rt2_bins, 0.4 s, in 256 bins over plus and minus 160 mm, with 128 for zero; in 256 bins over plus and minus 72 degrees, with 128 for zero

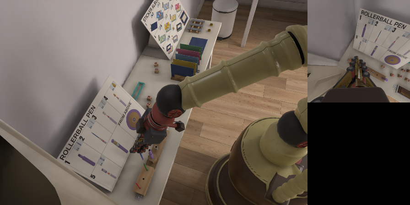R 458 383 294, 35 33 -88, 68 -74 0, 2. Camera 180 545 997, 39 -40 -83, -82 -56 -11

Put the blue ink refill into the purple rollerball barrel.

0 137 89 111 128 128 119 255
